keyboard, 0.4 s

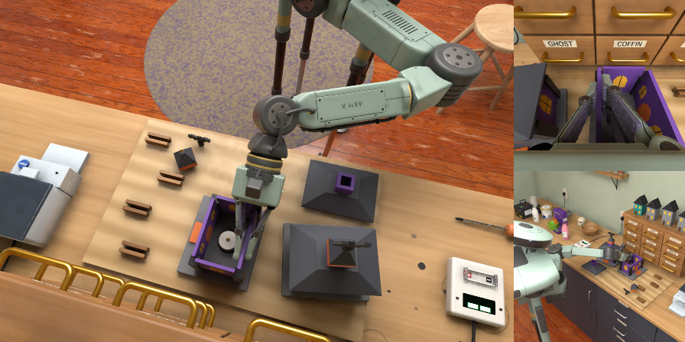R -26 612 118, -22 51 -83, -97 0 26, 5. Base. Camera 713, -1 91 41, 100 1 0

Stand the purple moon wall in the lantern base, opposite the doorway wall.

> f4 z15
